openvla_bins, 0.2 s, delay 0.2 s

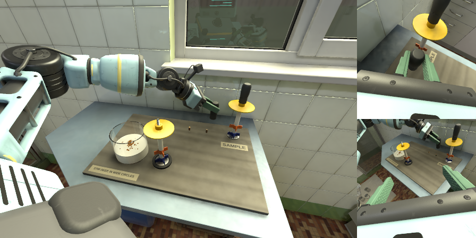R 230 66 157, -53 -11 84, 80 -38 46, 110. L 133 -45 559, 83 39 40, 12 58 -81, 28. Base. Camera 432, 0 -82 -58

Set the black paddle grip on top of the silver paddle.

128 128 128 128 128 128 255 103 126 102 128 124 124 53 128 128 128
